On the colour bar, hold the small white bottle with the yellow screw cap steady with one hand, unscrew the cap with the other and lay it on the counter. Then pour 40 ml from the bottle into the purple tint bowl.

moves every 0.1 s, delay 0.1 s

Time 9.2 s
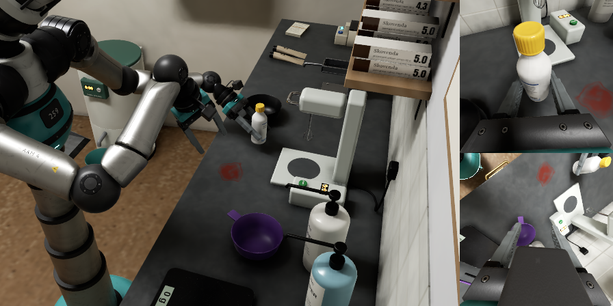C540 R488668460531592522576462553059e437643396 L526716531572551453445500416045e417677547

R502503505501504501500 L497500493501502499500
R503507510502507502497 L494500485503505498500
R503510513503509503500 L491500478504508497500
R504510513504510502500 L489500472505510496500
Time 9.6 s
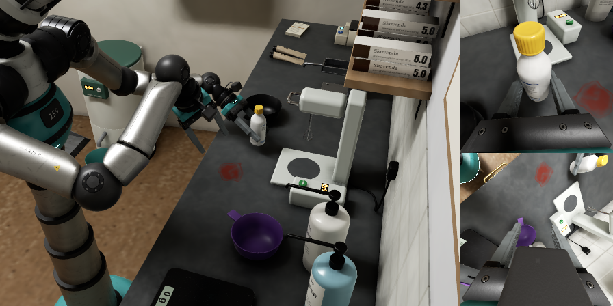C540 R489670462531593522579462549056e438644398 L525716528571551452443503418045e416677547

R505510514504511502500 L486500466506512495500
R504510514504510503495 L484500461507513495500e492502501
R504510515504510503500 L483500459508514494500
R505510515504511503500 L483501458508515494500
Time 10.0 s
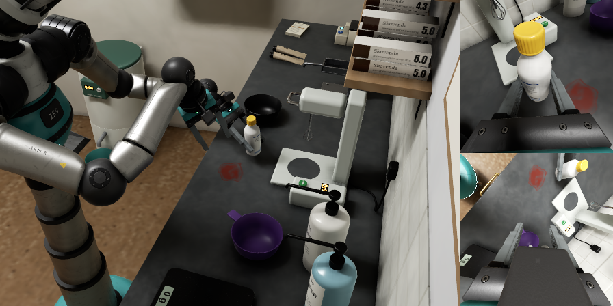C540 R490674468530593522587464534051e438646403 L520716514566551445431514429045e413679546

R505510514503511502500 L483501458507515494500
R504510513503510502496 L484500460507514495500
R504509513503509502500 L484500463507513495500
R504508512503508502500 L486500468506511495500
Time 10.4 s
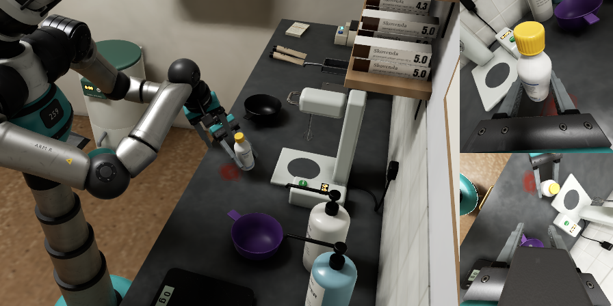C540 R492678475530593522592466518047e439648410 L512717496558553438419528448045e411680545

R503507510503507502500 L489501474505509496500
R502506508503506502500 L492500481503507498500
R501504505 L496500489502504499500
hold
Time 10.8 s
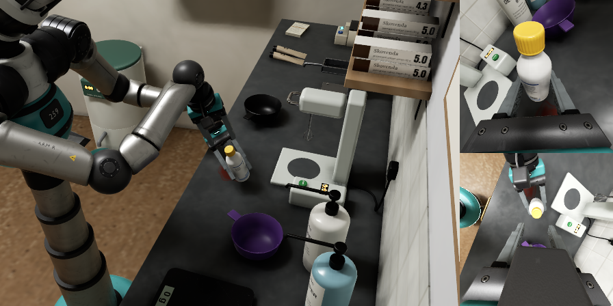C540 R494681479529593523595468507047e439649414 L508717484552555435415536462045e412681543

hold
hold
R501505501501504501497
R502511503502508502496
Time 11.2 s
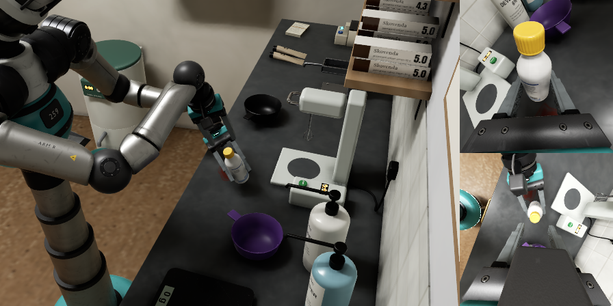C540 R494682480529593523595469506047e439649414 L507717483551555434414537463045e412681543

R503516506504511502500
R504519506504512502500
R504522506503510502500
R505522506502507502500
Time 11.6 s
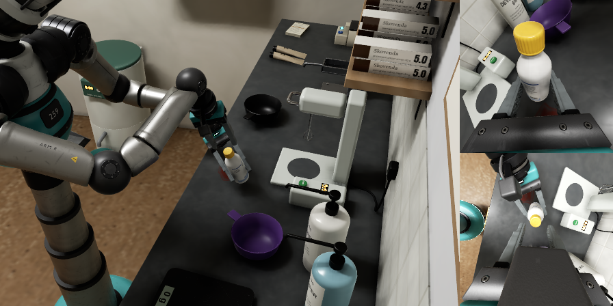C540 R495688482530593523595472490043e437653417 L507717483552555434414536463045e412681543

R505519505502504501500
R505514504
R503508502
hold
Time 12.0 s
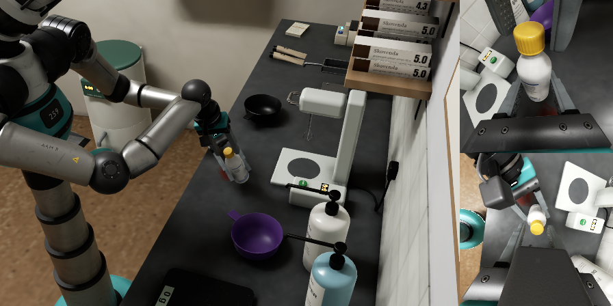C540 R497696484530593523595474483043e436655420 L507717483552555434414536463045e412681543

hold
R500500500500500500460
R500500500500500500460
R500499500500500500460
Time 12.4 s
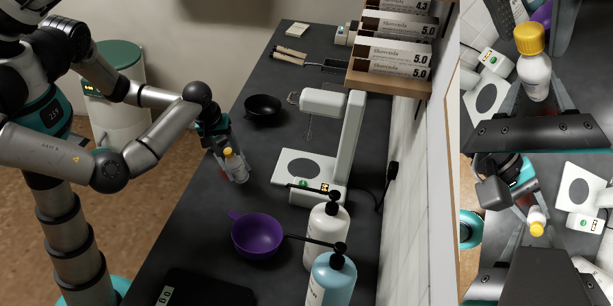C540 R497697484530593523595474483040e436655420 L507717483552555434414536463045e412681543

hold
R499500500 L500499500
hold
hold
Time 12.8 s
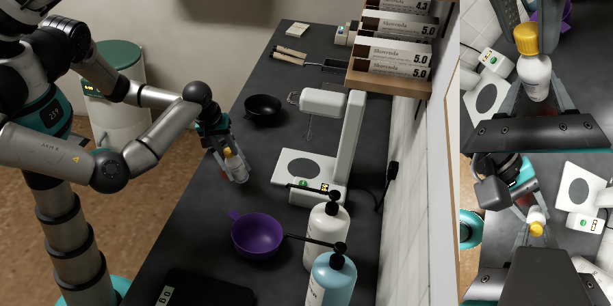C540 R497697484530593523595474483027e436655420 L507717483551555434414537464045e412681543

hold
R500500500496489497500
R500500500492476494500
R499500500488463491500
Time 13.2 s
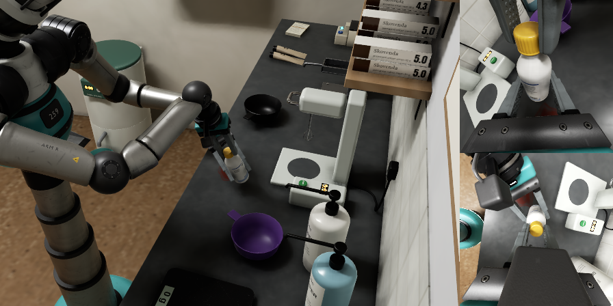C540 R497697484530593523595472489027e436655420 L507717483552555435415537463045e412681543

R499500500485455489500
R500500500484451488500
R500500500484450488500 L500500500
R500500500484451488500
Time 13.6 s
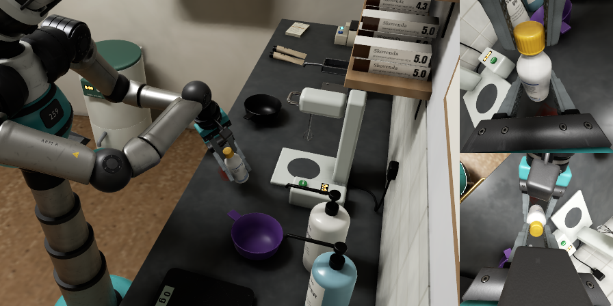C540 R497697484530593523577462551027e438650417 L507717483552555434415537463045e412681543

R499499500484450488500
R499499501484450487500
R500499501484450487500
R500499501484450488500
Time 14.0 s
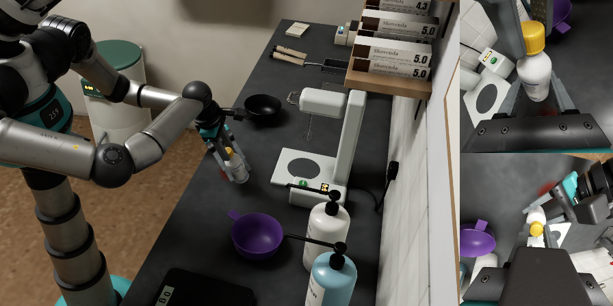C540 R497697484530593524514471595027e440645414 L507717483552555434415537463045e412681543

R500499500484450488500
R499499500484450487500
R499500500484450487500
R499500501484450488500
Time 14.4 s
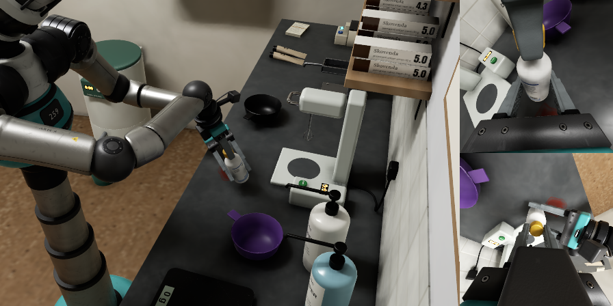C540 R497696484529593523443497582027e442640413 L507717483552555434415537463045e412681543

R500499501484451488500
R500499501484450488500
R500499501485450488500
R499500500485450488500
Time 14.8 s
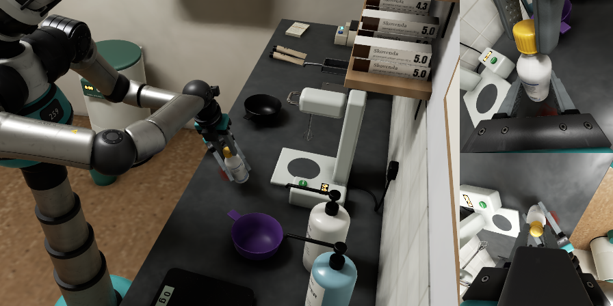C540 R497696484529593523405524521027e443636413 L507717483552555434415537463045e412681543

R499499500484450487500
R499499501484450487500
R499500501484450488500
R500500501484450488500
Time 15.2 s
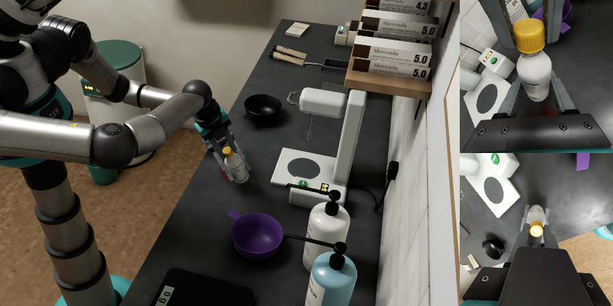C540 R497696484529593523424537447027e443632413 L507717483552555434415537464045e412681543

R500499501484449488500
R499499500484450488500
R499499501485451488500
R499500501487456490500
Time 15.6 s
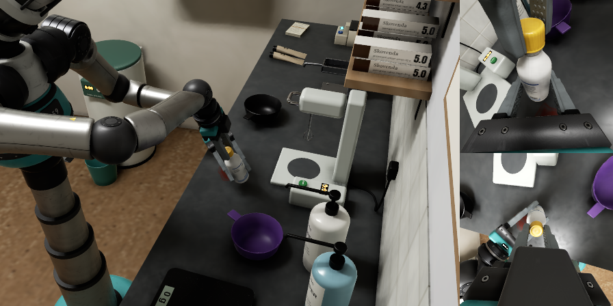C540 R497696484529593522488527404027e444629413 L507717483552555434414537463045e412681543

R499499500489464491500
R499496499493479495500
R498494499497492498500
hold
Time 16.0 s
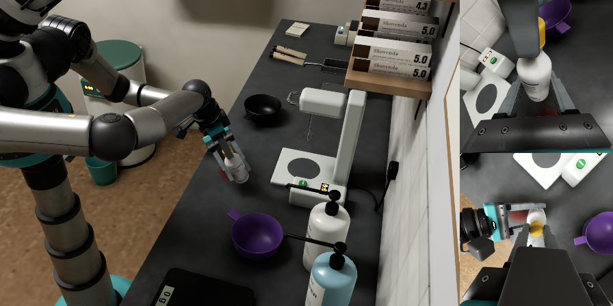C540 R497696484529593523539510409027e444627413 L507717483552555434414537463045e412681543

R499498500
hold
hold
R497492498
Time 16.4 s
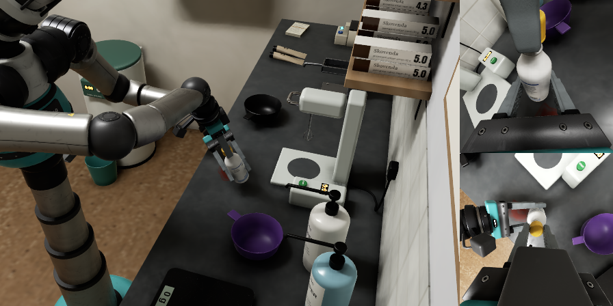C540 R496695483530593522540509409027e444626413 L507717483552555434414537463045e412681543

R493485495
R488488487499500502500
R483500479497500505500
R479515472495500507500
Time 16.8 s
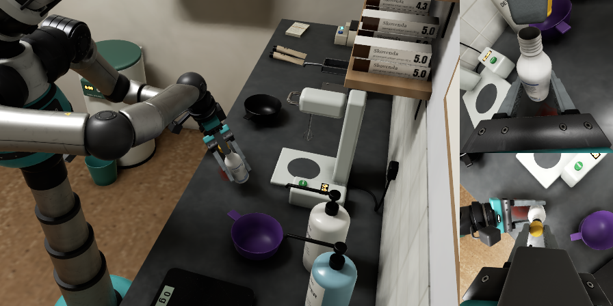C540 R493690481529593522540509409027e444623409 L507717483551555434414536463045e412681543

R476528468494500508500
R474535466494500508500
R474537465493500509500
R475540467493500510500
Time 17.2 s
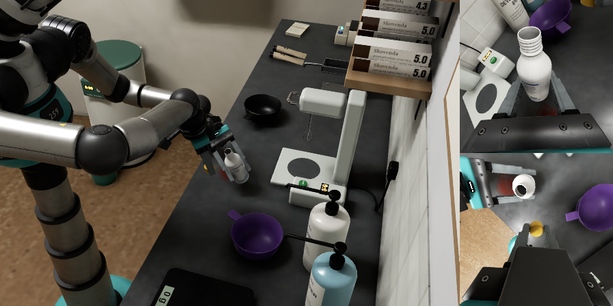C540 R483700468519597515540506408027e442626400 L507717483551555434414536463045e412681543

R478542472493500510500
R486543482493500508500
R493542492494500507500
R497538498496500505500
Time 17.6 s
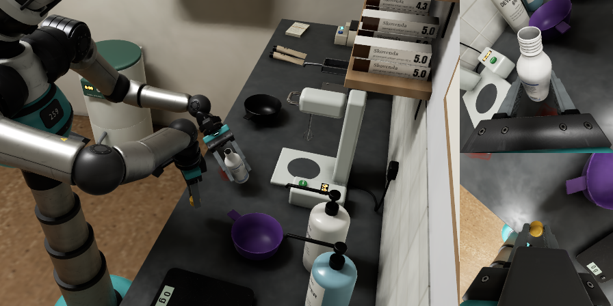C540 R475718456505600505539502408027e440634398 L507717483552555434414536463045e412681543

R499531499497500503500
R500522499
R500515500
R500508500
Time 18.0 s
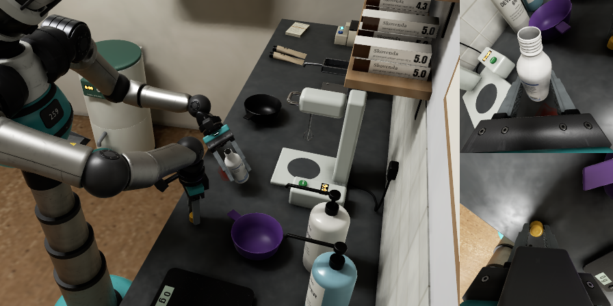C540 R474732456500600500539500408027e440642404 L507717483552555434414536463045e412681543

hold
hold
R501500500500500500523
hold
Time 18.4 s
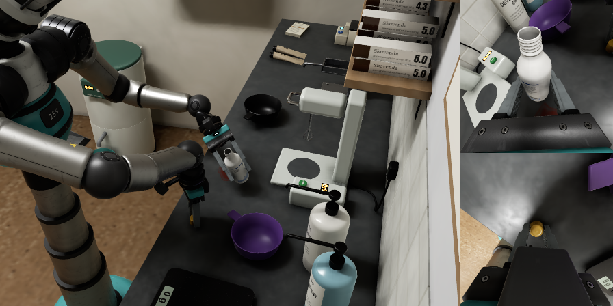C540 R474733456500600500539500408027e440643405 L507717483552555434414536463045e412681543

R500500500
hold
hold
hold
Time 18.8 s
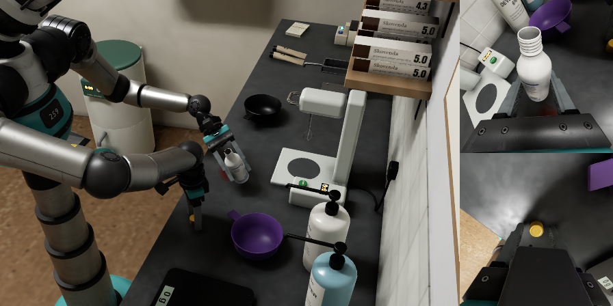C540 R474734456500600500539500408050e440643405 L507717483552555434414536463045e412681543

R500495500 L502496498501500500500
R500487500 L505490493503501499500
R500478499 L509483487506502498500
R500470498501500499500 L513477483508502498500
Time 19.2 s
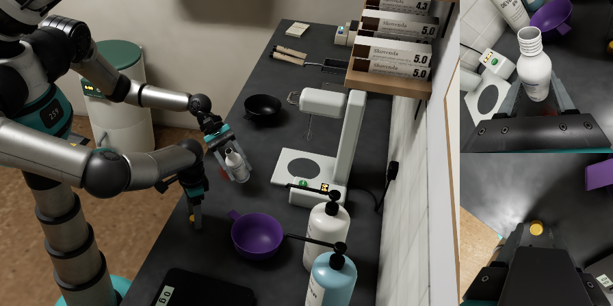C540 R474731456500600500539500408050e440642404 L508715482551556435414537465045e413681543

R499468493502500495500 L515475479509503498500
R496468486504500490500 L517476476510503497500
R494470480505500486500 L519482474511504497500
R493473478505500485500 L521492471512504497500
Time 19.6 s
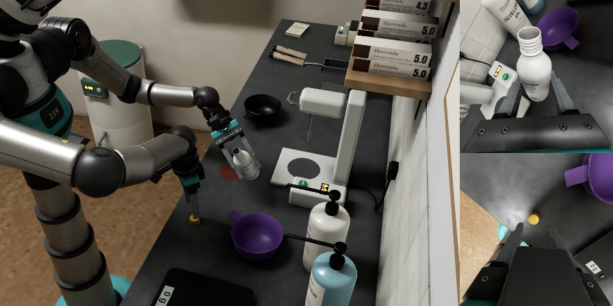C540 R473718452508600503539500408050e439633394 L514705474551563441415545474045e425680539

R493476480505500485500 L522503470513504497500
R494477482506500486500 L522510470514504496500
R494479484505500488500 L522513471513504496500
R494482486504500490500 L521514472513504497500
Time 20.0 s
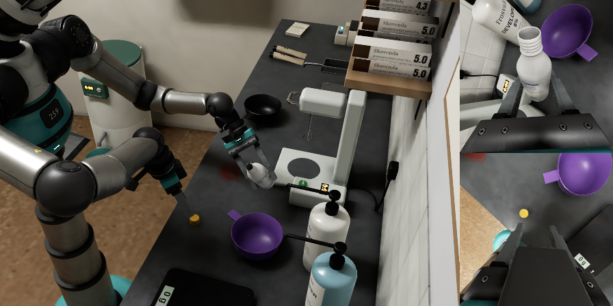C540 R471707443530595511539499408050e431626377 L524706461551571451416552488045e439678526

R497488491502500493500 L519513475512504497500
R499495495501500497500 L516510478510503497500
L511507486506502498500
L505502494
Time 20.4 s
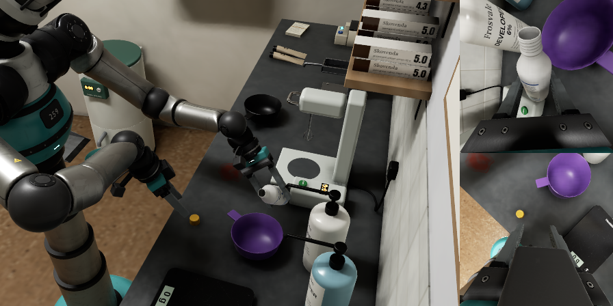C540 R469701439540590515538498408050e426624369 L532711450552576461418557502045e447675512

hold
hold
hold
L502509504506499496500
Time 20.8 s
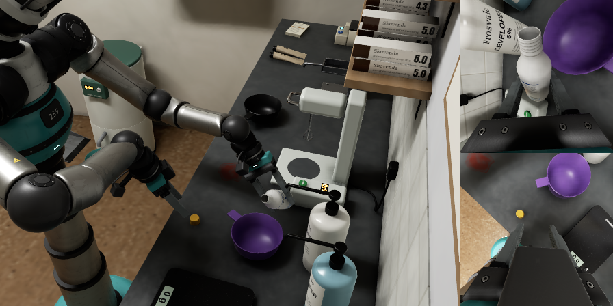C540 R469702439540591515538498408050e425624369 L533712448552577462418557504045e448675510

L504516507512499491500
L504517507514500489500
L504513506514500489500e497503497
L504505505514500489500
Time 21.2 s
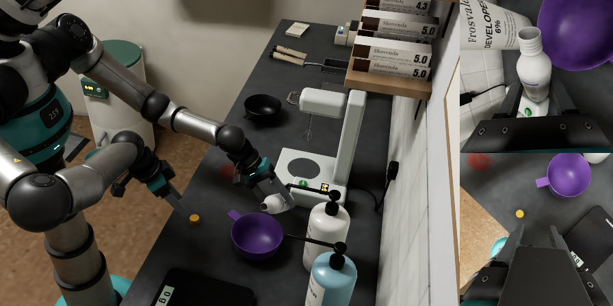C540 R469702439540591515538498408050e426624369 L535717450560575473424564512045e447677509

L504497505513500489500
L503494504512500491500
L502494503510500492500
L502495501508500494500
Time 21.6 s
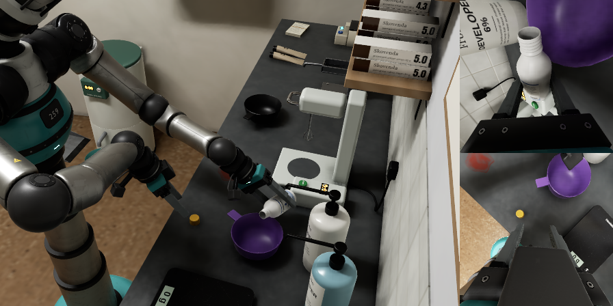C540 R469702439540591515538498408050e426624369 L536717453571569487435571525045e446677508

L500497500505500496500
L500498501503500498500
L500499501501500499500
hold
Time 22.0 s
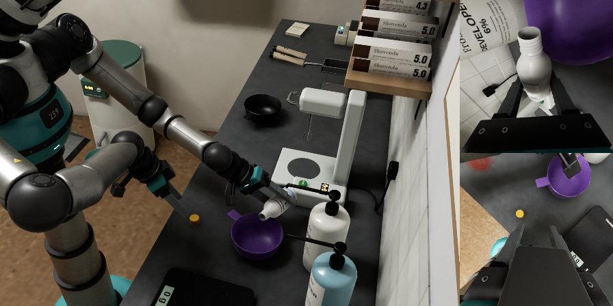C540 R469702439540591515538498408050e426624369 L537716453575565493440573532045e445678506

L500500500
hold
hold
hold
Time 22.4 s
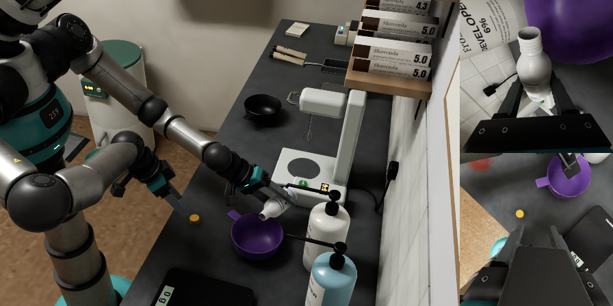C540 R469702439540591515538498408050e426624369 L537716453576565493440573532045e445678506

L500499500502500499500
L500498501504500497500
L500497501505500496500
L500498500504500497500
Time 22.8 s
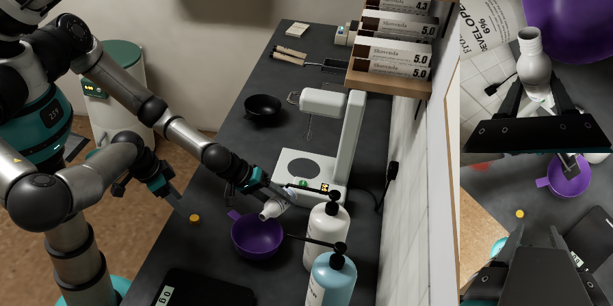C540 R469702439540591515538498408050e426624369 L537716453577564495441574534045e445678506

L501498500502500498500
hold
hold
hold
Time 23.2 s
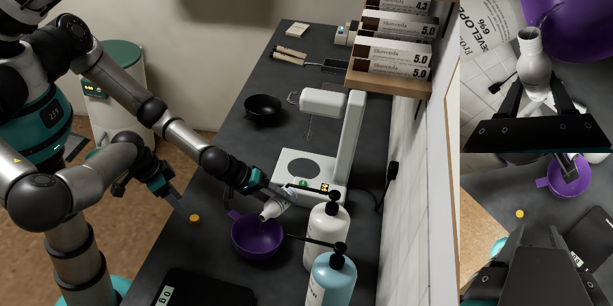C540 R469702439540591515538498408050e426624369 L537715453579561497444574537045e445678505

hold
hold
L500500500501500499500
L500499500502500499500
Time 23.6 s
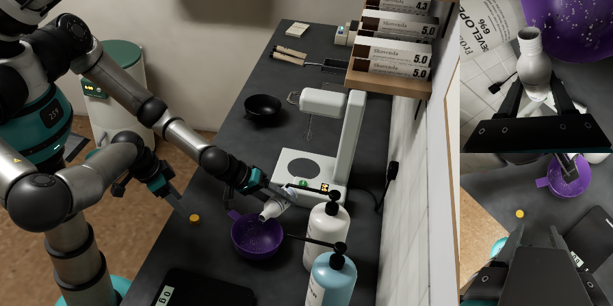C540 R469702439540591515538498408050e426624369 L537715453579561497444574537045e445678505

hold
hold
L499500500
hold
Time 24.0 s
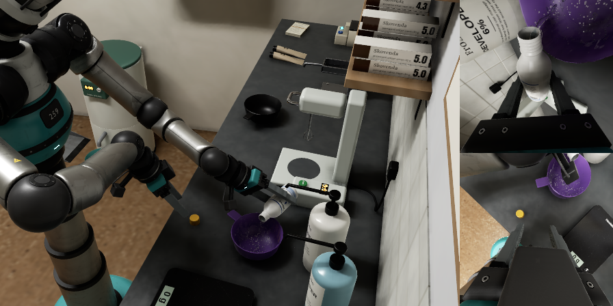C540 R469702439540591515538498408050e426624369 L537715453580561498444574538045e445678505

hold
hold
hold
L500500500501500499500
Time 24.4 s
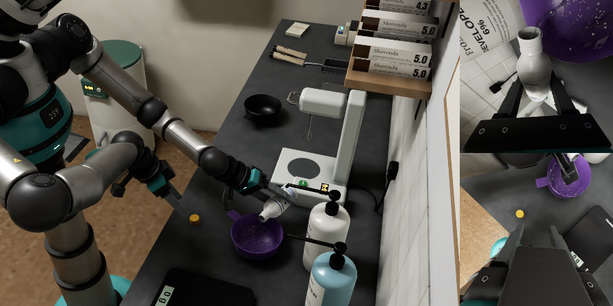C540 R469702439540591515538498408050e426624369 L537715453580561498444574538045e445678505

L500499500502500498500
hold
hold
hold
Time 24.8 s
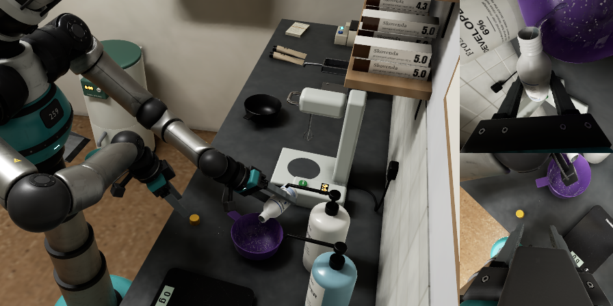C540 R469702439540591515538498408050e426624369 L537715453581559499446574539045e445678505

hold
hold
hold
hold
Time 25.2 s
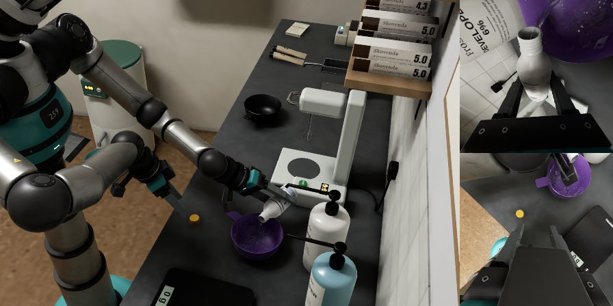C540 R469702439540591515538498408050e426624369 L537715453581559499446574539045e445678505

hold
hold
hold
hold
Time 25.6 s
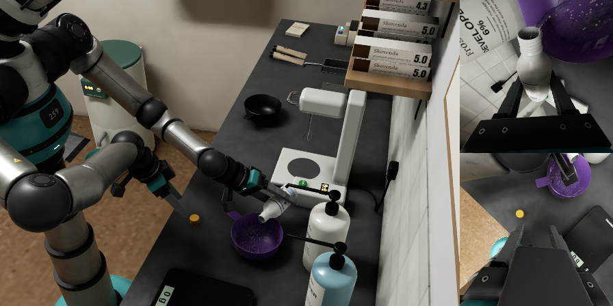C540 R469702439540591515538498408050e426624369 L537715453581559499446574539045e445678505

hold
hold
L500499500501500499500
L500499500502500498500
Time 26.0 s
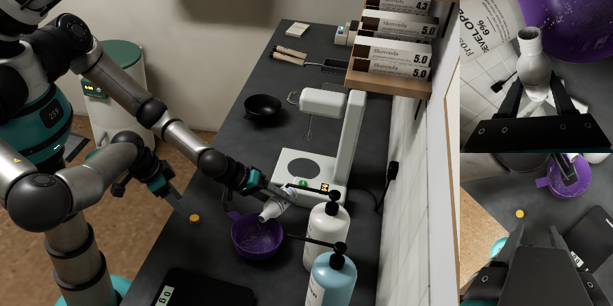C540 R469702439540591515538498408050e426624369 L537715453581559499446574539045e445678505

L500499500
hold
hold
hold
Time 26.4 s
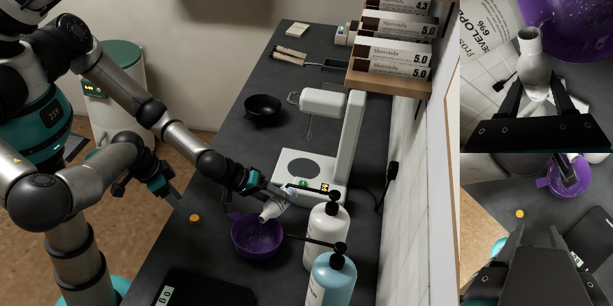C540 R469702439540591515538498408050e426624369 L537714453582558500447575540045e445678505

hold
hold
hold
hold
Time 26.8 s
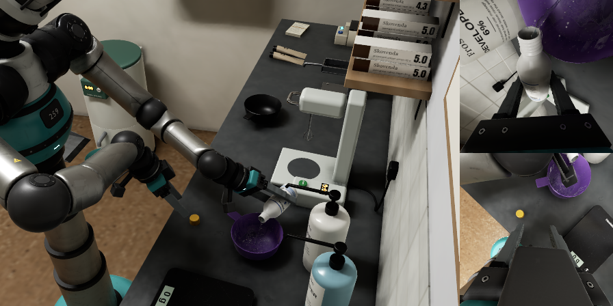C540 R469702439540591515538498408050e426624369 L537714453582558500447575540045e445678505

hold
hold
hold
hold
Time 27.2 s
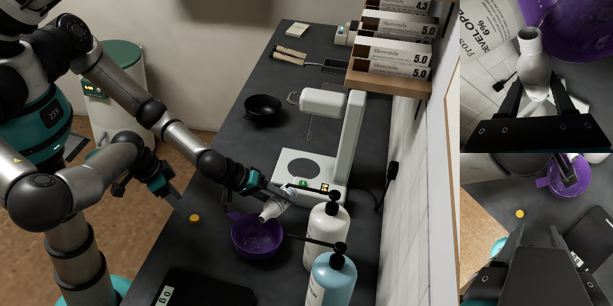C540 R469702439540591515538498408050e426624369 L537714453582558500447575540045e445678505

hold
hold
L500500500501500500500
hold
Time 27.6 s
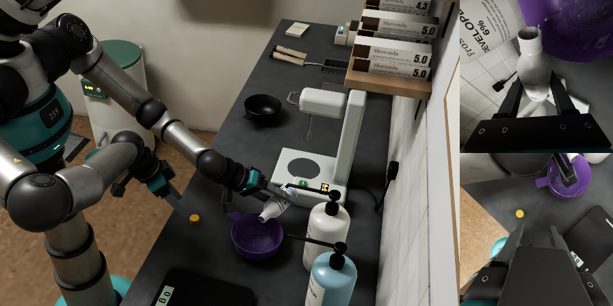C540 R469702439540591515538498408050e426624369 L537714453582558500447575540045e445678505

L500499500501500499500
hold
hold
hold
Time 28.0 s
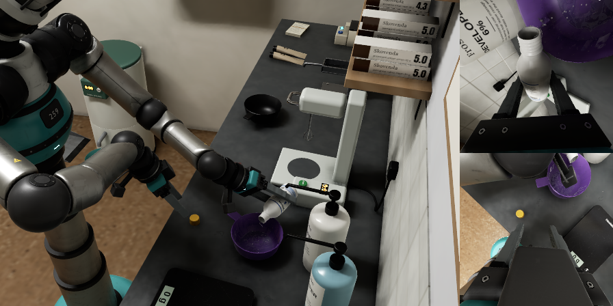C540 R469702439540591515538498408050e426624369 L537714453582557501448574541045e445678504

L500501500498500502500
L500502499495500504500
L500503500493500505500
L499504500493500505500
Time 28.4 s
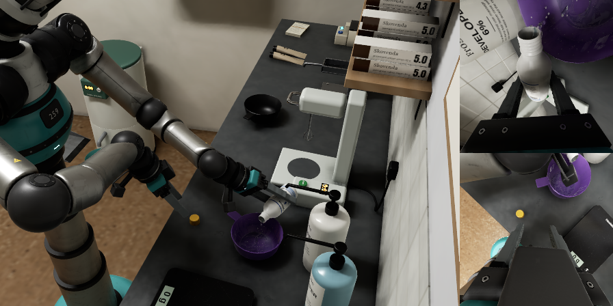C540 R469702439540591515538498408050e426624369 L537714453580559499446574539045e445678505

L499503499495500505500
L499502499496500503500e503498503
hold
hold
